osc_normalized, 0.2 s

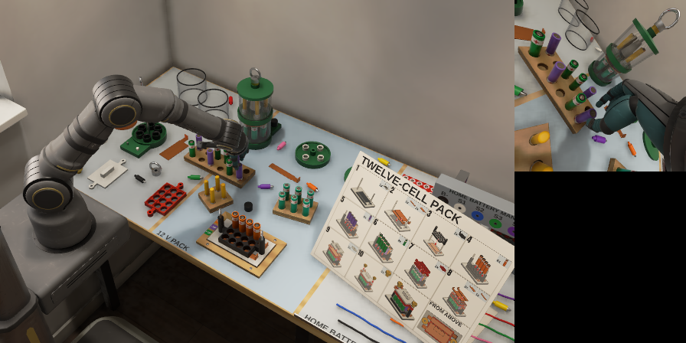R 516 -191 900, 0 0 -100, 97 26 0, 15, tips 13 20 104, 13 59 106, 6 36 63. Base. Camera -459 -913 2029, 60 40 -69, 56 -83 0

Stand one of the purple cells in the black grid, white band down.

[-0.002, 0.000, -0.017, 0.000, 0.000, 0.000, 0.63, 0.000, 0.000, 0.000, 0.000, 0.000, 0.000, 0.000, 0.000, 0.000, 0.000, 0.000, 0.000]
